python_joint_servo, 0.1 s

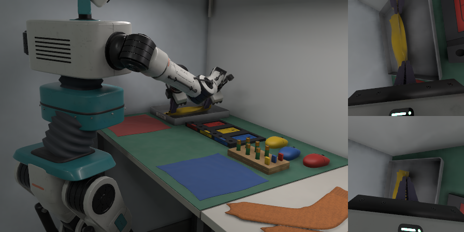R joints 59 13 -39 46 63 -55 41, 743 -100 48, 52 49 -70, -31 -66 -69, 3. L joints 89 -18 -115 57 66 -88 50, 569 -20 48, 49 43 -76, -33 -71 -62, 3. Torso joints 341. Base. Camera -762 -920 474, 80 54 -27, 56 -83 2
right.servo_j([1.027, 0.233, -0.683, 0.806, 1.099, -0.952, 0.714])
right.gripper.move(0.003)
left.servo_j([1.546, -0.306, -2.013, 0.996, 1.160, -1.540, 0.871])
left.gripper.move(0.003)
torso.move(0.341)
base.move(0.000, 0.000, 0.000)

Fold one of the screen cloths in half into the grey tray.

right.servo_j([1.019, 0.242, -0.692, 0.811, 1.086, -0.957, 0.715])
right.gripper.move(0.006)
left.servo_j([1.527, -0.312, -2.007, 0.984, 1.156, -1.523, 0.879])
left.gripper.move(0.004)
